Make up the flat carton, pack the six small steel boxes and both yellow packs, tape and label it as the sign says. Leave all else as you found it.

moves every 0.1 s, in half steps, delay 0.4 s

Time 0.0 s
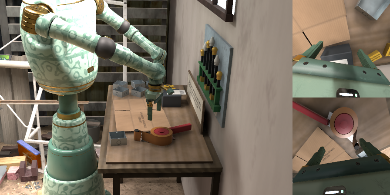C522 R511691654499600499463499407110e457600624 L519701769500600501537499593110e464613803

hold
R499500501
R499500504503504500500
R496502510506510500500
R494504517511516500500
R493504524517522500500
R492504530521528502500e496504487
R492502538525534503500e497502489
R494500542530542505500e495506483
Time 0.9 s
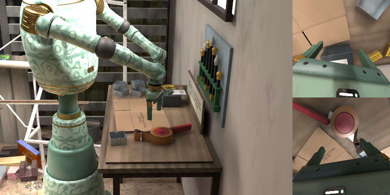C522 R511692655499600502459502409110e457600623 L519702769500600501537499593110e464613803

R494498548534550509500e490512479
R495492549537556512500e490514476 L499498499
R499484551541562513500e489514472
R505476551545568518500e486514472
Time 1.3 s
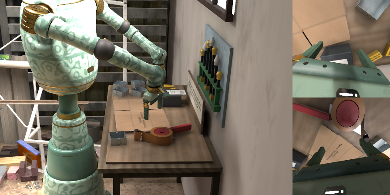C522 R510692661500599516442513419110e456601621 L519701769500600501537499593110e464613803

R509470547548574523500e485516470
R515464541552578530500e484518469
R524458533556584535500e481518466
R531454520559586541500e478520466
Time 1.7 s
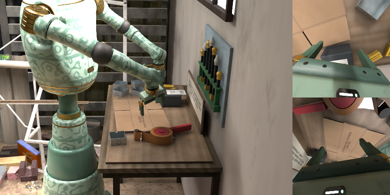C522 R509690674506589545411525463110e453604614 L519701769500600501537499593110e464613803

R537448506562590546500e475520463
R541448491567592552500e474520461
R544450474571592556500e472520463
R546454455574592559500
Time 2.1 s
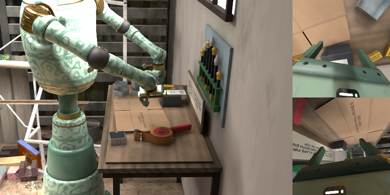C522 R512684682520573566402509520110e451607609 L519701769500600501537499593110e464613803

R542462440575592561500
R538472424580594562500
R530482413582592562500
R520492403584592561500e461516465
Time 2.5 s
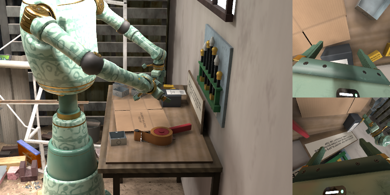C522 R523672679550548572452446569110e444611600 L519701769500600501537499593110e464613803

R510504395584590558500e465512467
R502510398583590554500e466512471
R494514402580590551500e468510475
R484516406576588546500e471508478
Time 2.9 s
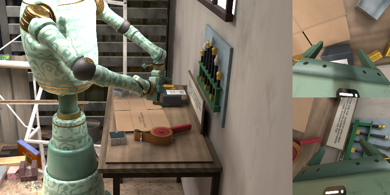C522 R530667665573539556520410538110e438614593 L519701769500600501537499593110e464613803

R475522411573586541500e472506480
R466524419570584538500e475506483
R461520429563582534500e478506486
R457518439556578532500e482506487
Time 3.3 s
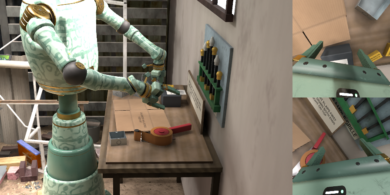C522 R530669640584549523553434446110e429617586 L519701769500600501537499593110e464613803

R453516448552576528500e483504488
R448516455546572525500e483504491
R448512461542568523500e485502493
R448512467535562522500e486502491
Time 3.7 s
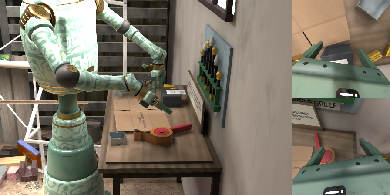C522 R523673625577563502520479404110e424618583 L519701769500600501537499593110e464613803

R449508474529558519500e487502493
R452506477525554517500e487502493
R455502480522548517500e489500494
R458502485518542516500e490502496
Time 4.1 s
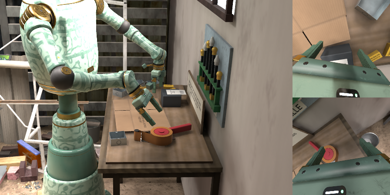C522 R511677613559580489461516409110e419619580 L519701769500600501537499593110e464613803

R463498488514536512500e492500494
R468498490511532509500
R473498490508526509500
R479500493507520507500
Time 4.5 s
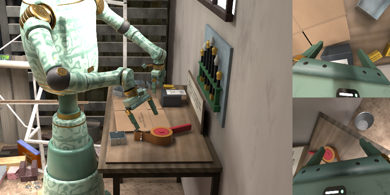C522 R500678609542589484427523435110e417619578 L519701769500600501537499593110e464613803

R485498496504514504500
R489498497503510503500
hold
hold
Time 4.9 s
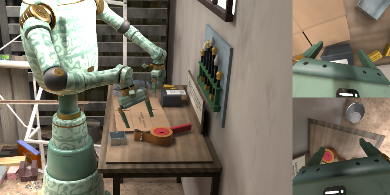C522 R494678606532593483413522455110e415619577 L519701769500600501537499593110e464613803

hold
R500518500 L507492499497498489500
R500538500 L517482497495496474500
R499554501 L528470495492494460500
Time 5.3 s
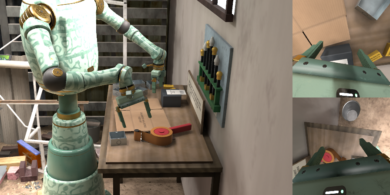C522 R492677606530594483411521461110e414619577 L519701769500600501537499593110e464613803

R497562500500500500500 L536460488492494449500
R499554499 L543458464501502449500
R500538500 L548464437515512458500
R500520500500500500500 L537480417531520484500
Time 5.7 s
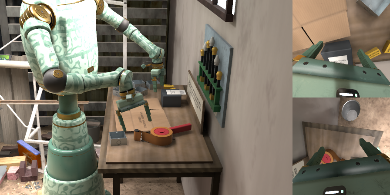C522 R492685606530594483411521461110e414622579 L522698769517599498534496594110e461609807

L518496401545524509500
L492510397549522533500
L465518398544518552500
L442520400536506557500
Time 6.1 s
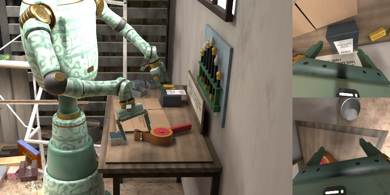C522 R492694606529594483410521461110e414625582 L531691756543590504538478590110e461615803

L435520407522492554460
L459518420491478537460
L491514433460468516460
L511510453448466503460
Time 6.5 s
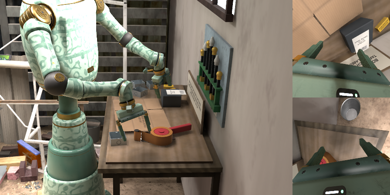C522 R492694606529594483410521461110e414625582 L525695735515594530557467575110e473631775

L519506468451472498460
L517502478462478495469
L513500485476486495500
L506500494489492497500
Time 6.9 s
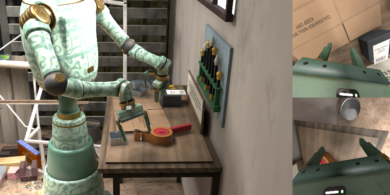C522 R492694606529594483410521461110e414625582 L520698721495599516548489587043e475634764

L503500500496498499500
hold
hold
B500500501
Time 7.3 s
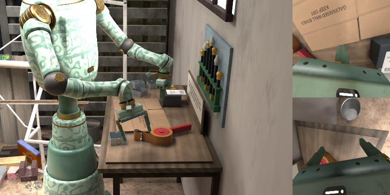C522 R492694606529594483410521461110e414625582 L523698716496600491535509593000e472635768

B498501508
B494502521
L497498503 B489504536
B485505549
B481505560
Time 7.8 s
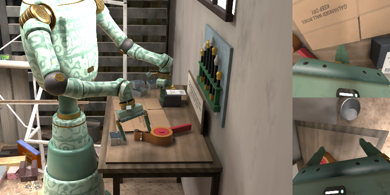C522 R492694606529594483411521460110e415625582 L524698717497599490534510593000e471635769

B479506567
B478506572
B478506572
B479506569
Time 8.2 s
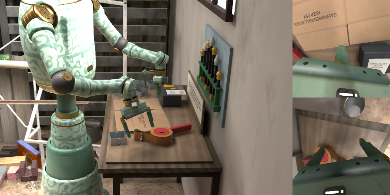C522 R497694621531594487416521450110e424625589 L515698735498599490523510597000e454635782

B482506561
B485505552
B488504540
B492502526
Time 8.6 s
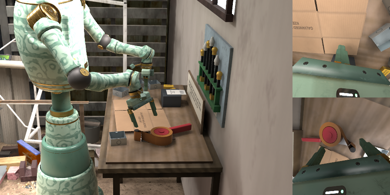C522 R502694650533594494429521433110e438625603 L495698764500599490502510599000e425635798

hold
hold
hold
hold
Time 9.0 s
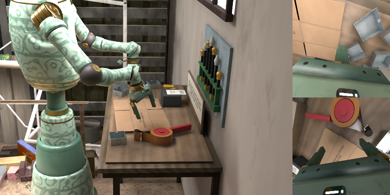C522 R502694668534594498438521424110e444625610 L480698780501599490489510599000e410635803

hold
hold
hold
hold
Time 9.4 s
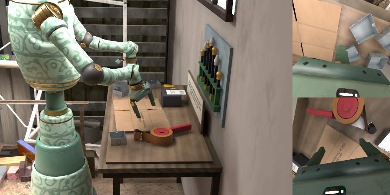C522 R502694669534594499440521423110e444625612 L478698782501599490487510599000e407635804

R499518501 L500518497
R499540501 L500540494
R497564503 L500564489
R499578501 L502576487500498500500
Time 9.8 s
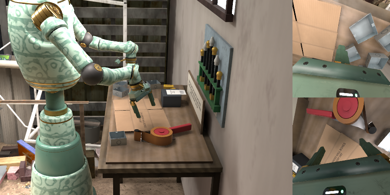C522 R502694670534594499440521423110e444625612 L478698782501599490487510599000e407635804

R497574503 L503570489
R496560504 L502556490
R496544504 L499542493
R497534506 L500532494
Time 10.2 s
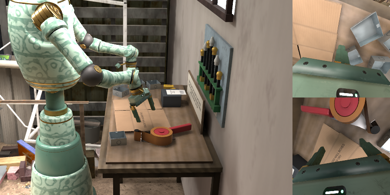C522 R501704670534594499440521423110e443629616 L478709780501599490487510599000e409637798

R497518514 L502520490
R498504521 L502508487
R497498528e507500516 L502504490
R497496528e507498516
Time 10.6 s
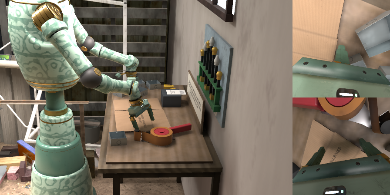C522 R501717671534594499440521423110e441633622 L478720778501599490486510598000e411639793

R498492521
R497486520 L502504493496500499500
R497478517504502499500
R498470516503504497500
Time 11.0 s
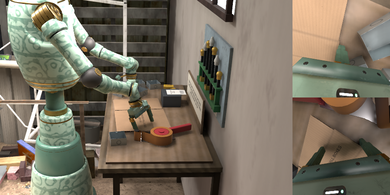C522 R500718674534594498440520423110e442633625 L478722777501600491486509599000e412639792

R498460516501504496500 L500504492493500498500
R498450516
R497442520 L500504494492500497500
R497440520 L500502494490500498500
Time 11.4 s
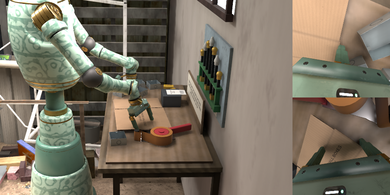C522 R500715675535594497441520422110e442632624 L478722778501600490486510599000e412639792

R497460517
hold
hold
hold
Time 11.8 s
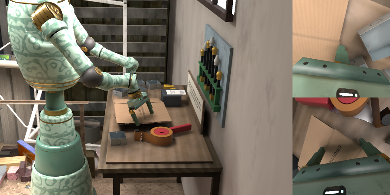C522 R500706676537593496441520422110e443631622 L478722778502599488486513598000e412639792

hold
R498480516504502501500e510492499 L500500494493500498500
R497460523504500504500 L500496494486500497500
R497448525506500509500 L502496487480500497500
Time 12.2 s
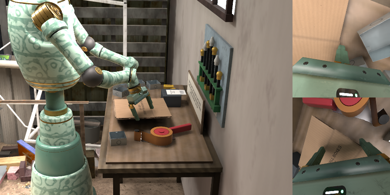C522 R500701678537593496440520422110e443630621 L478722778502599485486515598000e412639793

R497444523504500513500 L503494477479500495500
R497442520504498518500 L506494460476500495500
R498444516504498524500 L508494448473500495500
R497450520504498527500 L508496442470500495500
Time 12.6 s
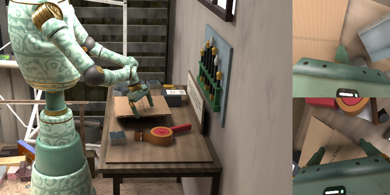C522 R500697679535593497440520422110e445629621 L478721777502598481486519597000e411639793

R497458525504498527500 L508496442470500495500
R495466530504498521500 L509494446473500495500
R492478530501500516500 L509496446476500495500
R491490528498500513500 L509494449479500495500
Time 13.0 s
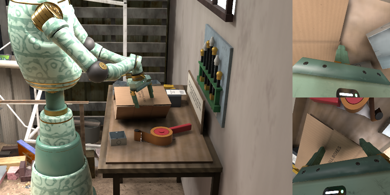C522 R500684683521598499439512422110e451624624 L479721769505593463487537592000e411640791

R493498527500500511500 L509494449479500495500
R491508528498500510500 L509496458480500497500
R491514528 L506494469483500497500
R493518524 L492490491489500497500
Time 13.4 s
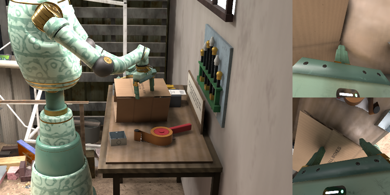C522 R499677689508600501439506421110e455620630 L480721760507585447488553584000e413641787

R493518518 L470484518
R491522517 L440480536497500500500
R491518522 L416480540
R493520527494504506500 L400484532
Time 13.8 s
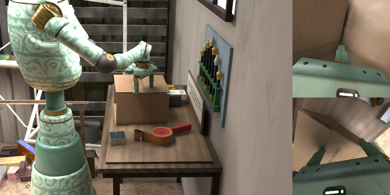C522 R498675696504600503439505421110e457620635 L481720754508578438489563577000e413641785

R494522528 L396484520
R494526534493504507500 L395484510
R491530542494504508500 L395484501
R491540548494504508500 L397486491
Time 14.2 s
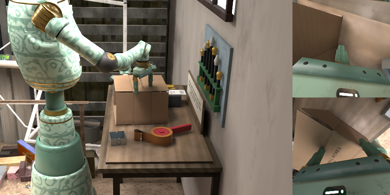C522 R497676701504600503440505420110e457620639 L469717759509577437489564576000e400643793

R489546549493504507500 L407484484497500500540
R489544547 L439478484492494497540
R491536542 L473470487485488493534
R492530532 L489454486475482488500e448490489
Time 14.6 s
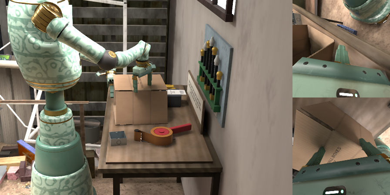C522 R496679711502600503440504420110e457620648 L447713762509577437489564576000e377642802

R495522524499500501500 L493438482465474484500e435490476
L495422474455466477500
R497510494 L502412473448460472500
R502492476497500497500 L527414471445458472500
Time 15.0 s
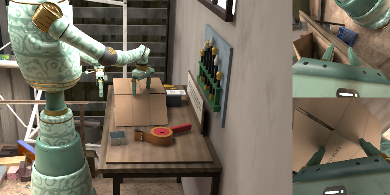C522 R494688721499600501438500421110e454620662 L434709759514573433488569572043e361637804

R506472455499500490500 L550422468447458471500
R509456438500500483500 L557434467454464475500
R507454429502500482500e513506404 L553448471464472480500
R508460428502502482500 L538466482473480487500
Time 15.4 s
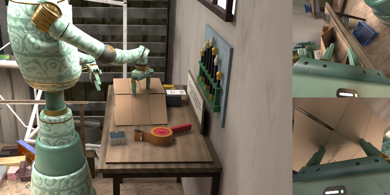C522 R494689724500600502438502421110e453619666 L433693754542545421486589544044e346635797

R510470432502502484500 L527478488483486491500
R511480437502502487500 L527488482492492494500
R509486441500502489500 L533496471
R506490452500500492500 L542500460
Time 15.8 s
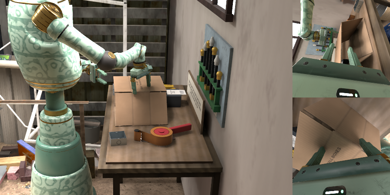C522 R496680711514599503439510421110e456622643 L445678747568506427497600506043e344642777

R505494465500500494500 L549500453
R503498480 L550500451
L549500453
L540500461
